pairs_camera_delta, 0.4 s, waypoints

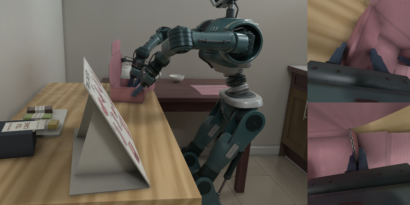R -143 -84 1645, -40 89 24, -8 -29 95, 2. L -97 -58 1424, -65 68 33, -12 -53 84, 60. Base. Camera 405, 3 -96 -28

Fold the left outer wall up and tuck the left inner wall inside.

R: position x=+3 y=+6 z=-5 rotation rx=-0.2 ry=-1.5 rz=-1.6 grip=-2 | L: position x=+1 y=+22 z=+4 rotation rx=-14.6 ry=+1.2 rz=-3.7 grip=-18 | base forward=+0 left=+0 turn_left=+0.0
